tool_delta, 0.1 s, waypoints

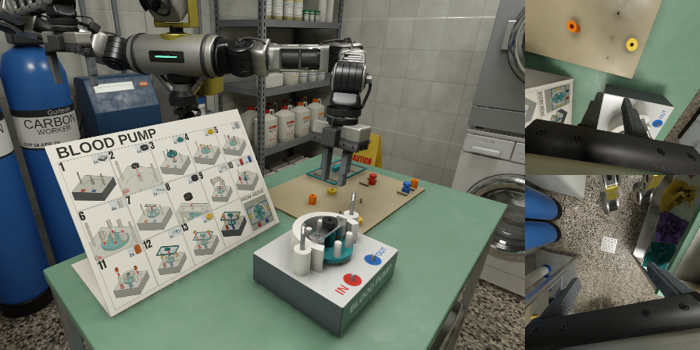R -505 126 918, 0 100 0, 96 0 -29, 110. L 158 288 653, -5 100 -5, 71 0 -70, 32. Base. Camera 440, 0 40 92, 100 -1 0

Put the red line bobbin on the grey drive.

R501499500500500500500 L549491503500494500500 B500500500
